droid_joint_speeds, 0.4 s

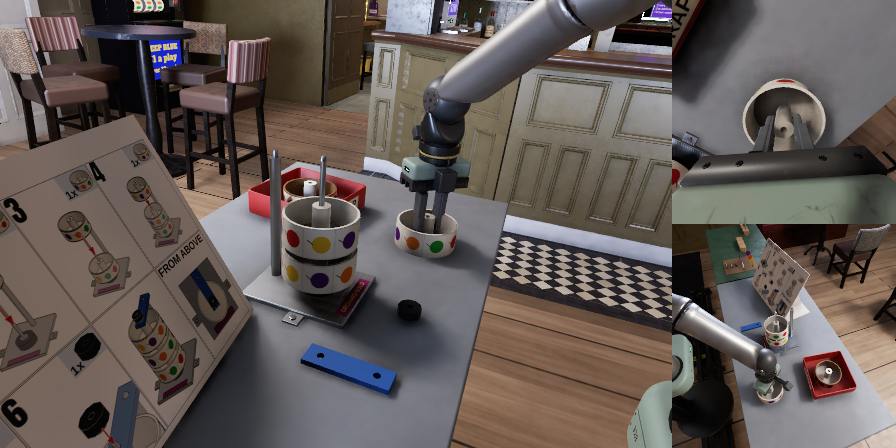R joints 26 28 -7 101 4 51 13, 480 -268 43, 0 0 -100, -75 -66 0, 25. Torso joints 452. Camera 350 503 410, 33 -83 -45, -92 -40 5

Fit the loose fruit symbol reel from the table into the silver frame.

[0.05, -0.16, 0.09, -0.13, -0.08, 0.28, -0.40, 1.00, 0.000]
